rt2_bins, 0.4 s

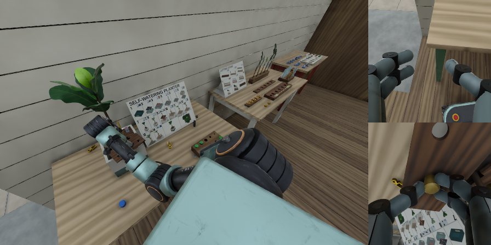R 593 -252 1027, 14 -33 -93, 95 31 3, 10, tips 0 -14 145, 12 14 146, -12 13 146. L 308 243 955, 78 -6 -63, -17 -98 -11, 42, tips 0 30 146, 12 -29 147, -12 -29 146. Base. Head -56 43. Camera 98 -68 1601, 41 -60 -69, -83 -56 0

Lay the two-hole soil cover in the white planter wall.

0 145 138 121 130 126 87 255 128 128 128 128 128 128 128 128 128 128 128 128 128 128 128 170 128 128 128 128 128 128 128 128 128 128 128 128 128 128
